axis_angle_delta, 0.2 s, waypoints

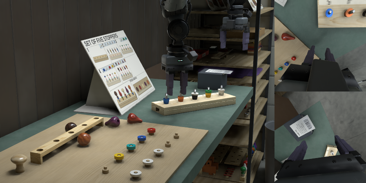R 359 -330 201, 0 0 -100, -96 27 0, 94. L 434 169 106, 1 0 -100, -74 -68 0, 38. Base. Camera -46 1482 439, 42 -88 -23, -90 -43 -1

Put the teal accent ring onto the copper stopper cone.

right position: 0.0 0.0 0.0; rotation: -1.00 0.04 0.04 0.1
left position: 0.0 5.3 0.0; rotation: 0.73 0.59 0.35 0.1
base: 0.0 0.0 0.0
